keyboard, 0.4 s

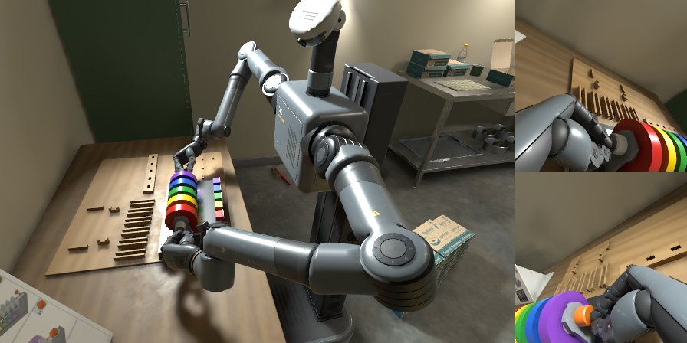R -242 592 850, 25 33 -91, -95 26 -16, 0, tips 15 39 123, 24 49 124, 6 51 124, -13 41 61. L -191 592 554, -7 33 94, 95 -26 17, 0, tips 15 -40 123, 24 -51 124, 6 -51 124, -13 -41 61. Base. Camera 673, 1 56 83, 100 -2 0

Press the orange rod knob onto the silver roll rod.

R> a3 r11 w19 i3 q1 j1 z15 thumb 0 -16 2 index 2 16 2 middle 0 16 1 ring 0 -1 4 L> d3 r8 s21 k2 e1 z15 thumb 0 17 2 index 1 -16 2 middle 0 -16 3 ring 0 1 4
